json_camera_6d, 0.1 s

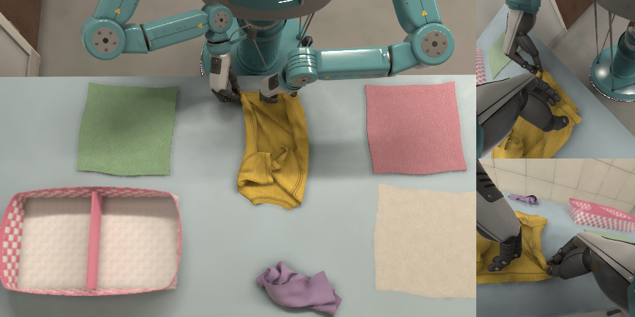R -7 -171 1316, 41 43 80, -43 87 -24, 0, tips 14 40 125, 22 50 126, 4 48 125. L 122 -171 1303, 38 21 90, 93 -9 -37, 35, tips 15 -22 124, 21 -71 126, 4 -72 125. Base. Camera 2042, 0 -23 -97
{"right": {"position": [-0.007, -0.171, 1.316], "rotation": [0.803, 0.248, -0.541, -0.432, 0.869, -0.243], "gripper": 0.000, "thumb": [0.014, 0.040, 0.125], "index": [0.022, 0.050, 0.126], "middle": [0.004, 0.048, 0.125]}, "left": {"position": [0.122, -0.171, 1.303], "rotation": [-0.007, -0.973, 0.233, 0.925, -0.094, -0.367], "gripper": 0.035, "thumb": [0.015, -0.022, 0.124], "index": [0.021, -0.071, 0.126], "middle": [0.004, -0.072, 0.125]}, "base": [0.000, 0.000, 0.000]}

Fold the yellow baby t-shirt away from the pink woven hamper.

{"right": {"position": [-0.007, -0.172, 1.317], "rotation": [0.803, 0.248, -0.541, -0.432, 0.868, -0.244], "gripper": 0.000, "thumb": [0.019, 0.074, 0.108], "index": [0.018, 0.027, 0.114], "middle": [0.005, 0.039, 0.119]}, "left": {"position": [0.123, -0.173, 1.292], "rotation": [-0.016, -0.972, 0.233, 0.932, -0.099, -0.350], "gripper": 0.035, "thumb": [0.015, -0.022, 0.124], "index": [0.021, -0.071, 0.126], "middle": [0.004, -0.072, 0.125]}, "base": [0.000, 0.000, 0.000]}
